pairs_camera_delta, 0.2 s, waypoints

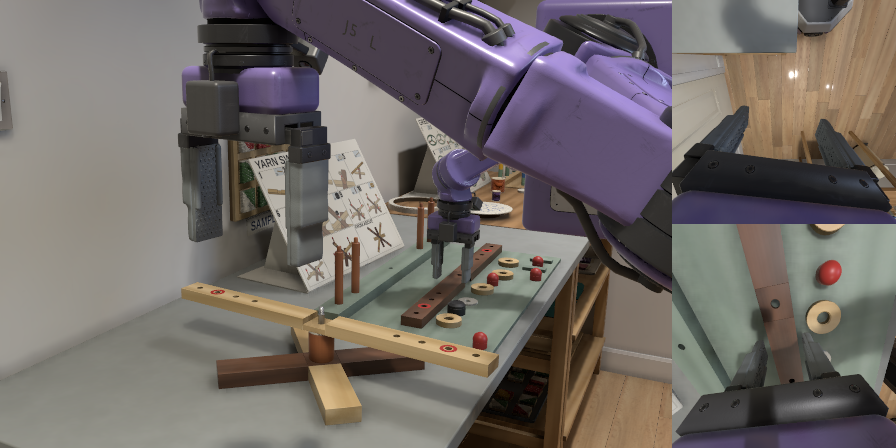R 235 101 1442, 0 97 24, 89 11 -45, 50. L -63 8 533, -1 97 24, 78 15 -60, 94. Base. Camera 490, 0 -97 -24

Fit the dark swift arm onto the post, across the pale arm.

R: position x=+0 y=+21 z=+5 rotation rx=+0.2 ry=-0.2 rz=-0.1 | L: position x=+0 y=+0 z=+0 rotation rx=+0.1 ry=+0.4 rz=+0.0 | base forward=+0 left=+0 turn_left=+0.0
